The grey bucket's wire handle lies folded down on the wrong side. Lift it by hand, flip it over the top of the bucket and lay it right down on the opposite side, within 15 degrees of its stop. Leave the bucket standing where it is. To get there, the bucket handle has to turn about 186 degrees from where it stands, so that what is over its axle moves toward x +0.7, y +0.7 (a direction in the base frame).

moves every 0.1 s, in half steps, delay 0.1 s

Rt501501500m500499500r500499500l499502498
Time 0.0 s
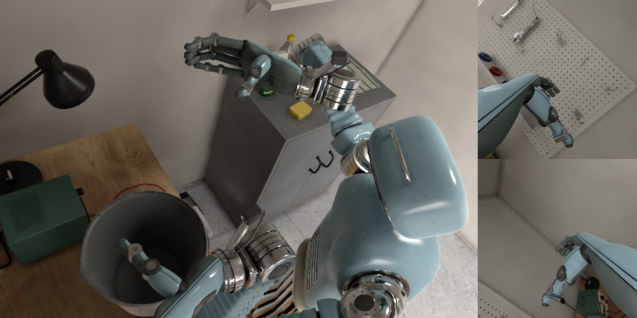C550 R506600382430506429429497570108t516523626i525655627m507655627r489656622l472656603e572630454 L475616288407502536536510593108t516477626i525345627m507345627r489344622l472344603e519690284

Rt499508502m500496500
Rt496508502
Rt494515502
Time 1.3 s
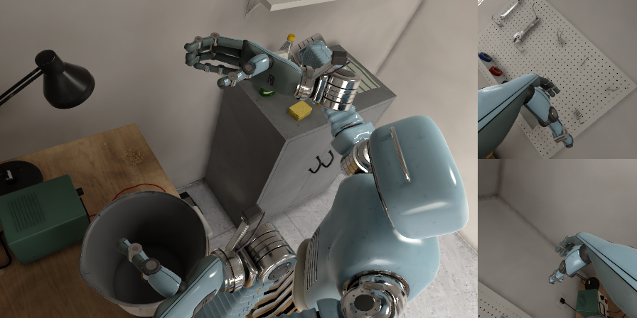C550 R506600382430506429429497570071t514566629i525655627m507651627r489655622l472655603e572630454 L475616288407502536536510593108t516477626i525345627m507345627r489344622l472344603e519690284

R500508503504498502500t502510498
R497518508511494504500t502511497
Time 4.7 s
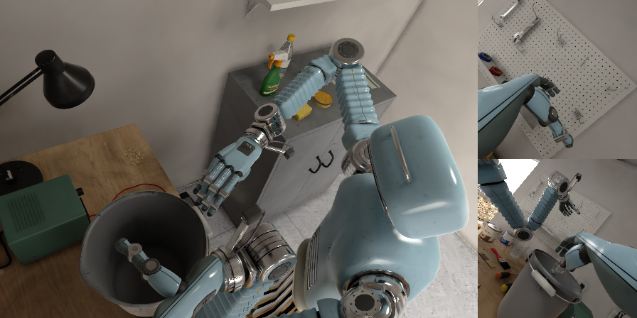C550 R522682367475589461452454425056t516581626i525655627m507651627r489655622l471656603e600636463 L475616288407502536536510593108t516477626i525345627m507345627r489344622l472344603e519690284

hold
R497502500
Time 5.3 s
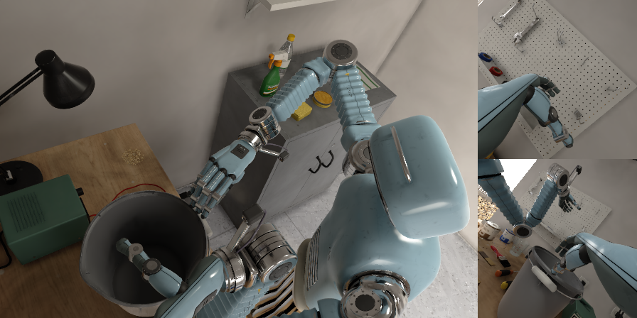C550 R517688367477589461450454426056t516581626i525655627m507651627r489655622l471656603e593641463 L475616288407502536536510593108t516477626i525345627m507345627r489344622l472344603e519690284

R495566497e484564506
R489560494e479558503
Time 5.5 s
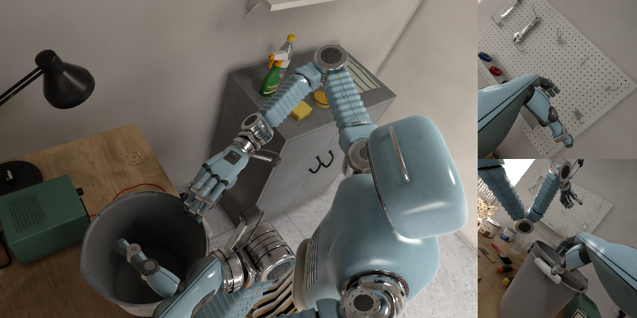C550 R516696367477589461450455426056t516581626i525655627m507651627r489655622l471656603e591648464 L475616288407502536536510593108t516477626i525345627m507345627r489344622l472344603e519690284

R482540489e476542497
R481522487e478526496
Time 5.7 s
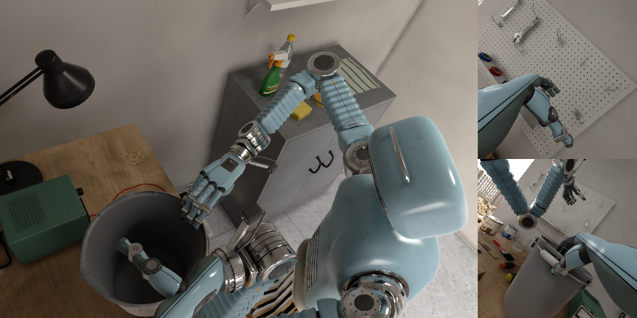C550 R515702366477589461450454426056t516581626i525655627m507651627r489655622l471656603e588653464 L475616288407502536536510593108t516477626i525345627m507345627r489344622l472344603e519690284

R486506491
R492492494l500501499
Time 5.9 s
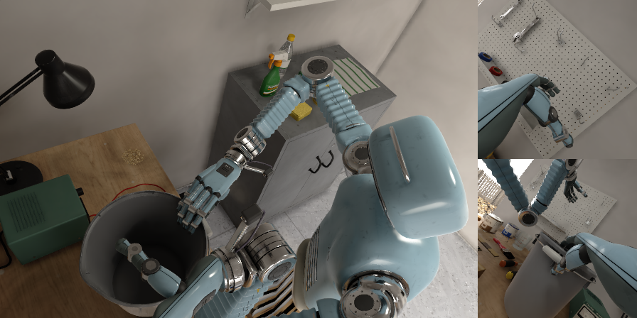C550 R513704365477589461450454426056t516581626i525655627m507651627r489655622l471656603e586654463 L475616288407502536536510593108t516477626i525345627m507345627r489344622l472344603e519690284

R496480495
R497468497
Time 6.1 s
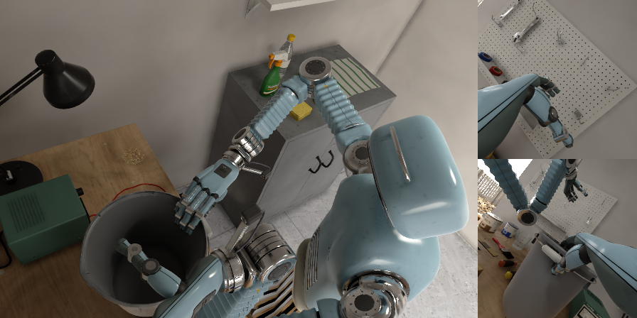C550 R512702364477589461450454426056t516581626i525655627m507651627r489655622l472656603e585653463 L475616288407502536536510593108t516477626i525345627m507345627r489344622l472344603e519690284

R496450498
R493434495t500499500
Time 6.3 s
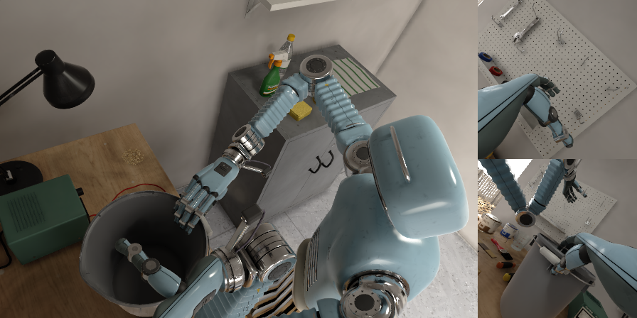C550 R512699364477589461450455426056t516581626i525655627m507651627r489655622l472656603e585649463 L475616288407502536536510593108t516477626i525345627m507345627r489344622l472344603e519690284

R481420487t500497501
R472412480t500496501
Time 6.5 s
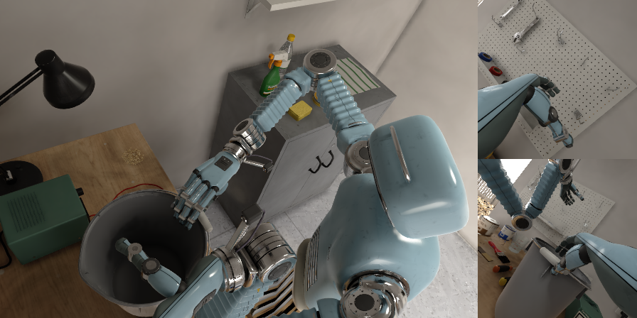C550 R511691363477589461450454426057t516579626i525655627m507651627r489655622l472656603e584641461 L475616288407502536536510593108t516477626i525345627m507345627r489344622l472344603e519690284

R462414475502502499500t500496501
R456422472504504499500t500499500
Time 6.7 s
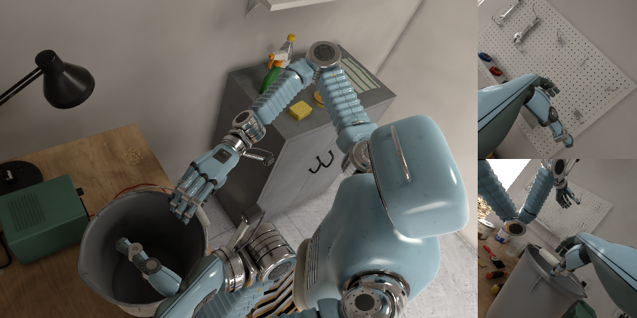C550 R507681361477589461450455426060t516576627i525655627m507651627r489655622l472656603e581633459 L475616288407502535535510593108t516477626i525345627m507345627r489344622l472344603e519690284

R458438470506504498500t499500500
R462454475506504498500
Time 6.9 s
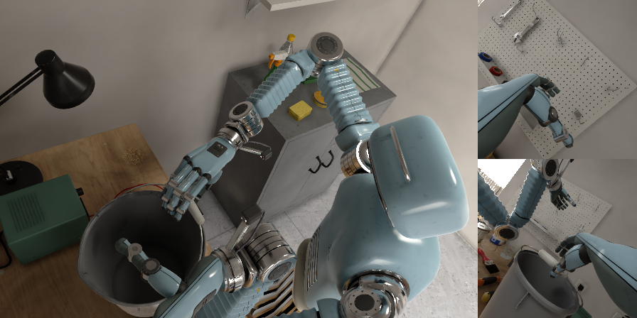C550 R502673358477590463448457426061t516575627i525655627m507651627r489655622l472656603e577625454 L475616288406502535535510593108t516477626i525345627m507345627r489344622l472344603e519690284

R473470484t498500500
R484482490501502502500t499502499
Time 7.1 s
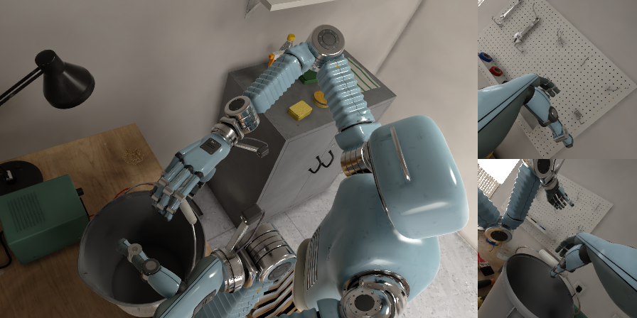C550 R498669355478591465447459426061t515576627i525655627m507651627r489655622l472656603e575620451 L475616288406502535535510593108t516477626i525345627m507345627r489344622l472344603e519690284

R493492495500502500500t500505499
Rt502506498
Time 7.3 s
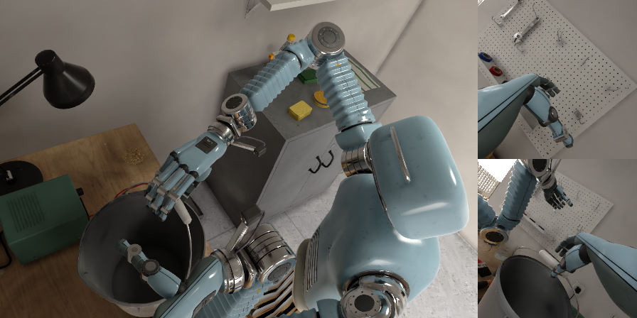C550 R497668354478591466446459426061t514576627i525655627m507651627r489655622l472656603e574620450 L475616288407502535535510593108t516477626i525345627m507345627r489344622l472344603e519690284

Rt503505499
Rt503505498
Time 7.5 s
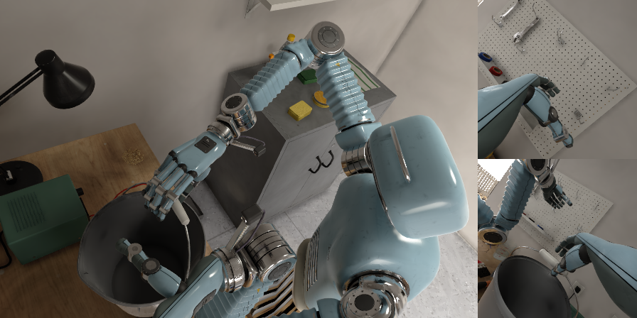C550 R497668354478591466446459426056t516581626i525655627m507651627r489655622l472656603e574620450 L475616288407502536536510593108t516477626i525345627m507345627r489344622l472344603e519690284

Rt503503499
R492494497t500486502i500490500m500491500r500491500l501494503
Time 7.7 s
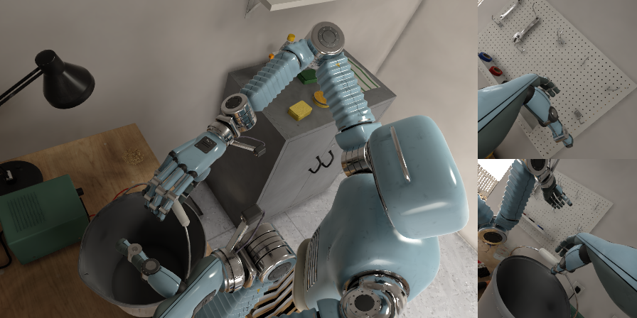C550 R497668354478591465446459426054t518583625i525655627m507651627r489655622l472656603e574620450 L475616288407502536536510593108t516477626i525345627m507345627r489344622l472344603e519690284

R470484487t498480502i500488500m500488500r500488500l501489503
R456476477500502500500i500488500m500488500r500488500l500488501
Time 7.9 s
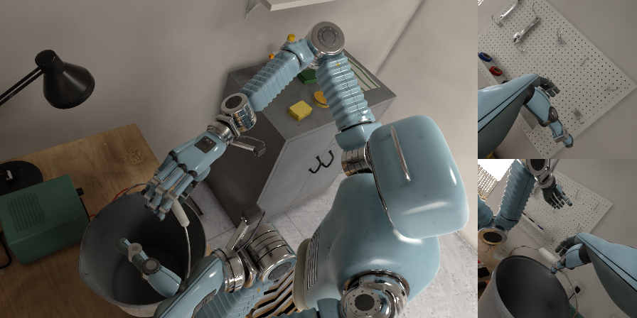C550 R495667354478591465446459427056t518575627i525649628m506646627r489649623l473651607e572618448 L475616288407502536536510593108t516477626i525345627m507345627r489344622l472344603e519690284

R456478474502504499500i500488500m500488500r500488500l499491498
R462484475503504497500i500488500m500488500r500488500l499491498
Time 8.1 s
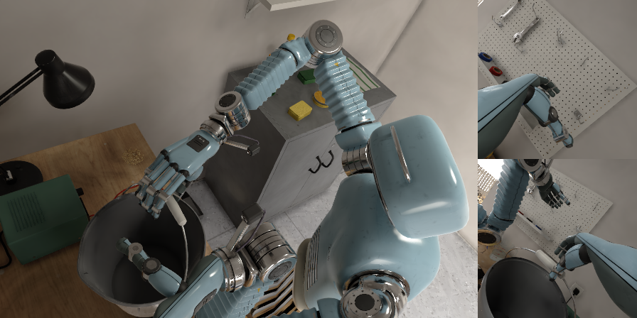C550 R490664351478591466445459427059t516564627i525641627m506638627r489641622l473642607e568615444 L475616288407502535535510593108t516477626i525345627m507345627r489344622l472344603e519690284

R458488473505504496500i500488500m500488500r500488500l500489499
R450496467507506496500i500488500m500488500r500488500l500489500
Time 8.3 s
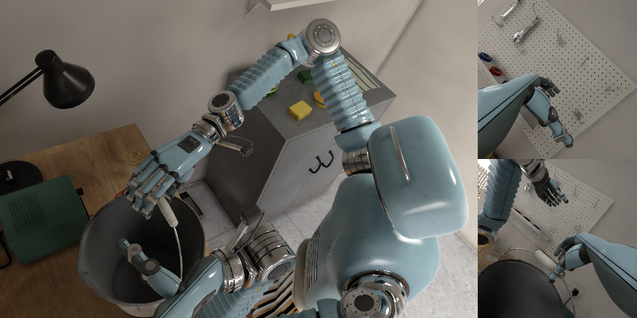C550 R486663349479592467444461427051t516564627i525633627m506630627r489633622l472636606e565612439 L475616288406502535535510593108t516477626i525345627m507345627r489344622l472344603e519690284

R440508459507508496500i500488500m500488500r500488500l500488500
R435524456508508493500i500488500m500495500r500488500l500488500
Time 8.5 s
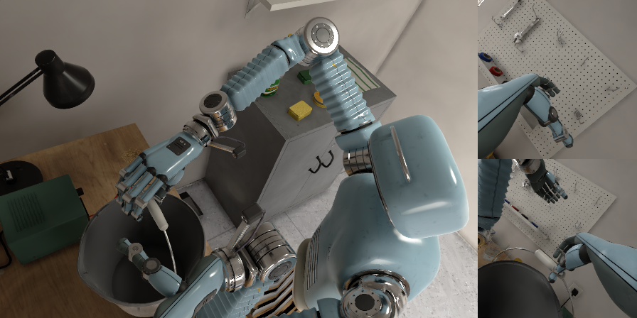C550 R480663345480593471441465427043t516564627i525625627m506622627r489625622l472628606e559609432 L475616288407502535535510593108t516477626i525345627m507345627r489344622l472344603e519690284

R432540456509508492500i500495500m500495500r500495500l500495500
R432552453510510494500i500501500m500499500r500496500l500496500
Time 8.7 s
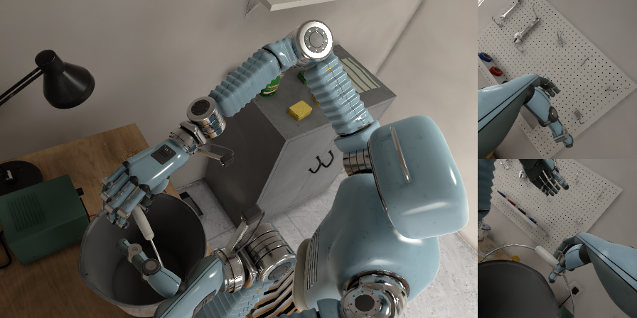C550 R473667340482595474438469428038t516564627i525617627m506618627r489617622l472620606e553608423 L475616288406502535535510593108t516477626i525345627m507345627r489344622l472344603e519690284

R432560453509510495500t500502500i500501500m500499500l500498500
R439568458509508495500t500499500i500497500m500498500
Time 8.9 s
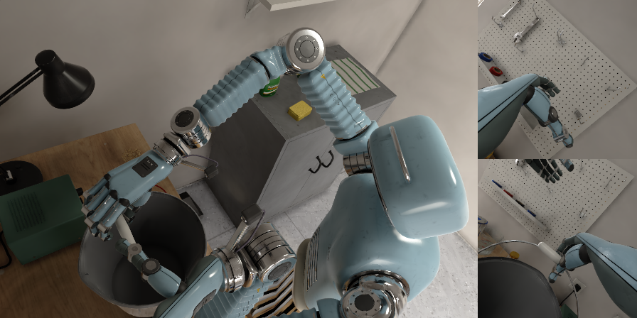C550 R465673335484596478435473429037t516564627i525619627m506616627r489616622l472619606e546610414 L475616288406502535535510593108t516477626i525345627m507345627r489344622l472344603e519690284

R448578465506508495500t500501500i500498500m500499500r500496500l500496500
R459584472505508496500t500503500i500498500m500499500
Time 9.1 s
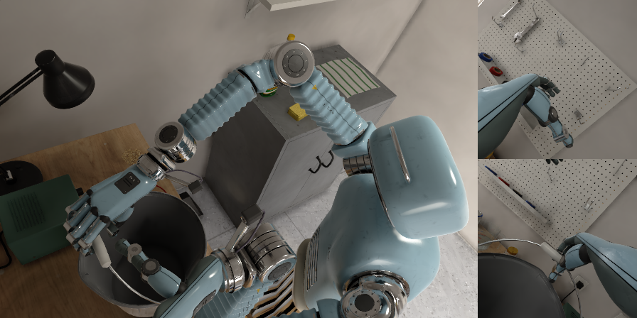C550 R459680331486597482433477429036t516564627i525617627m506615627r489615622l472618606e541614406 L475616288406502535535509593108t516477626i525345627m507345627r489344622l472344603e519690284

R470584481503506497500t500499500i500498500r500501500l500501500
R481578487i500497500
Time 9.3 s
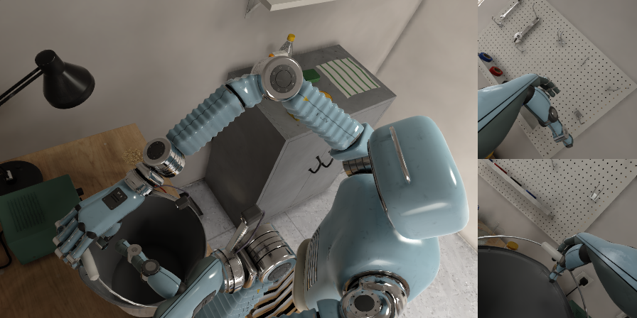C550 R455690328488598484431480431034t516566627i525616627m506615627r489612622l472615606e537621403 L475616288407502535535509593108t516477626i525345627m507345627r489344622l472344603e519690284

R491570492t500498500
R495560497
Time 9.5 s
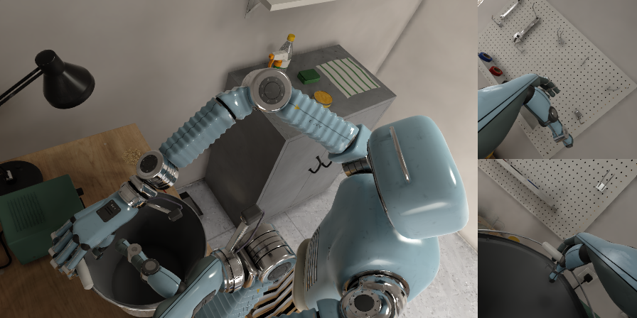C550 R453698327488598484430480431035t516564627i525614627m506615627r489615622l472618606e534629403 L475616288407502536536509593108t516477626i525345627m507345627r489344622l472344603e519690284

R500548500501500502500
R501536502
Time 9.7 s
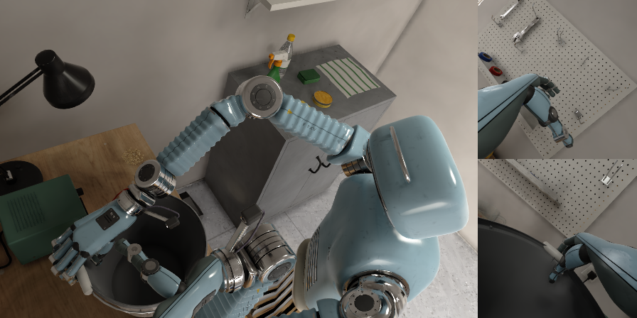C550 R452704326488598484430480431035t516563627i525614628m506615627r489615622l472618606e533634404 L475616288407502536536510593108t516477626i525345627m507345627r489344622l472344603e519690284

R501524502
R501514502
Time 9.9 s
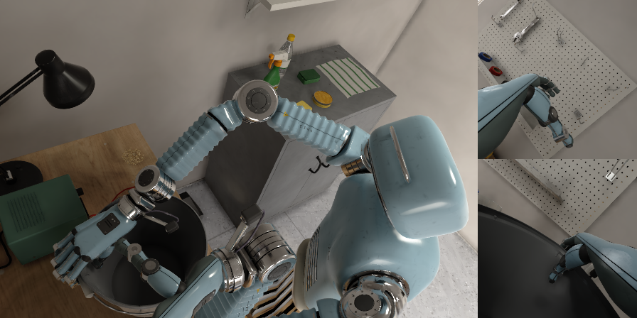C550 R452708326487598485430480431035t516563627i525614627m506615627r489615622l472618606e532637405 L475616288407502536536510593108t516477626i525345627m507345627r489344622l472344603e519690284

Ri500501500
hold
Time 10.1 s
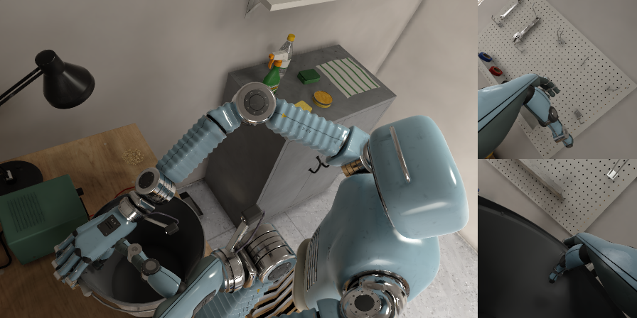C550 R452709327487598485430480431035t516563627i525614627m506615627r489615622l472618606e532638405 L475616288407502536536510593108t516477626i525345627m507345627r489344622l472344603e519690284

hold
R502500499
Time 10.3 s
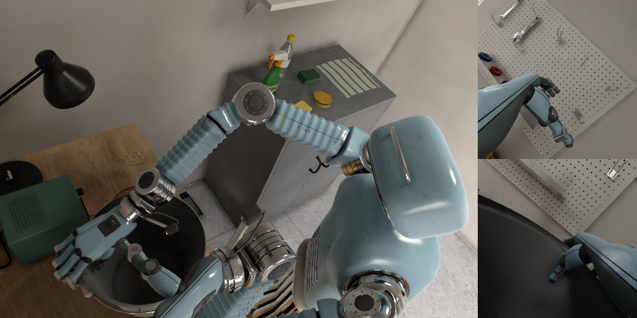C550 R452709327487598485430480431035t516563627i525614627m506615627r489615622l472618606e532638405 L475616288407502536536510593108t516477626i525345627m507345627r489344622l472344603e519690284

hold
hold
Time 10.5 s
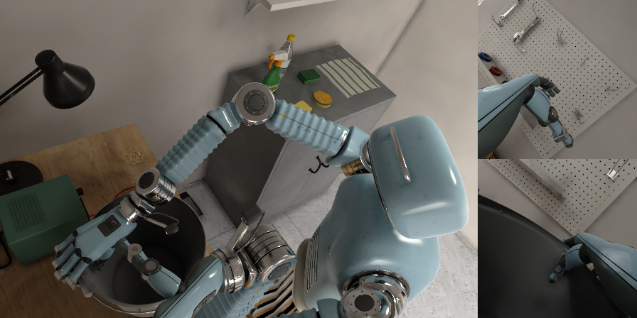C550 R453709326487598485430480431035t516563627i525615627m506615627r489615622l472618606e532638405 L475616288407502536536510593108t516477626i525345627m507345627r489344622l472344603e519690284

hold
R502500499
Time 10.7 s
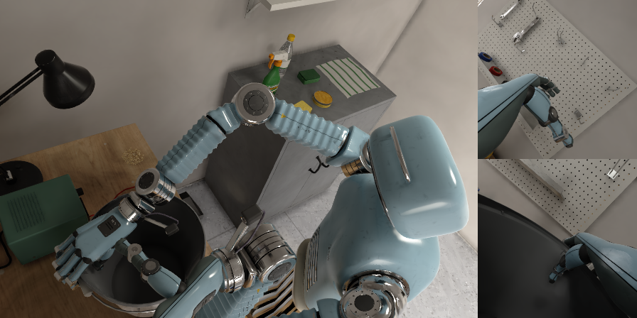C550 R453709326487598485430480431035t516563627i525615627m506615627r489615622l472618606e532638405 L475616288407502536536510593108t516477626i525345627m507345627r489344622l472344603e519690284

hold
hold
R501490502499502498500t500496500i500504500m500503500r500504500l500504500
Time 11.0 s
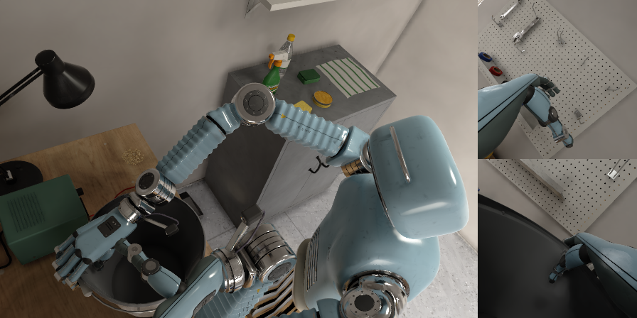C550 R453709326487598485430480431035t516563627i525615627m506615627r489615622l472618606e532638405 L475616288407502536536510593108t516477626i525345627m507345627r489344622l472344603e519690284

R500478503t500484501i500516500m500515500r500516500l500514500
R500456503t500475500i500524499m500525500r500522502l500527500
